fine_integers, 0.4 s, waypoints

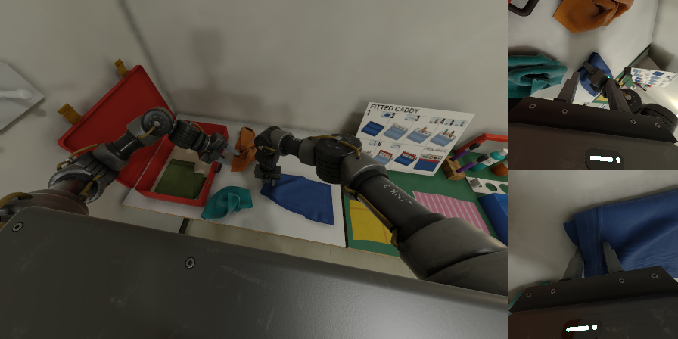R 504 11 815, 0 -9 -100, 0 -100 9, 35. L 504 174 980, 22 -61 -76, 50 -60 62, 49. Base. Head 10 58. Camera 117 12 1544, 52 9 -85, 17 -98 0
50449,1149,81490,30521,62,39,3499,50384,17361,98013,23249,7394,385,4902,0,0,0,1748,10133

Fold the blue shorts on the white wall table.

50425,531,81428,30493,35,36,1958,50418,17366,98008,23250,7396,383,4902,10,0,-2,1751,10127
